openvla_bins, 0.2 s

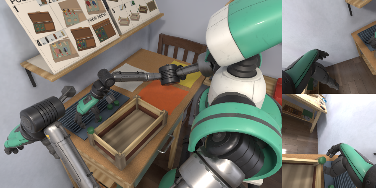R -223 126 845, 1 78 63, -90 28 -33, 39, tips 15 20 124, 24 74 125, 6 74 125, -10 40 66, -21 39 60. L -287 156 548, 0 76 65, 94 22 -25, 96, tips 15 12 123, 21 -106 124, 4 -106 125, -13 -107 122, -28 -104 102. Base. Camera 1585, 0 -76 -65

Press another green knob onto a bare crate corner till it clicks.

127 115 144 129 123 124 103 128 128 128 128 128 128 128 128 128 128 128 128 128 128 128 128 128 128 128 128 128 255 128 128 128 128 128 128 128 128 128 128 128 128 128 128 128 128 128 128
